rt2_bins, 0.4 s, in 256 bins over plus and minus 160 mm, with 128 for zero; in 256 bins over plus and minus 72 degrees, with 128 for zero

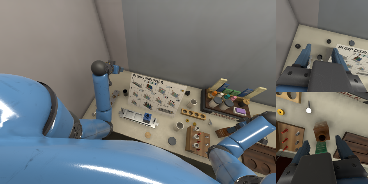R 442 -546 960, 0 0 -100, 45 -89 0, 76. L 542 313 1158, 71 3 -71, 4 -100 0, 61. Base. Head 18 58. Camera 95 21 1688, 50 16 -85, 31 -95 0

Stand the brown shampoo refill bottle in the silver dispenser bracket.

0 128 128 101 128 128 130 49 128 128 128 128 128 128 89 128 128 128 128 128
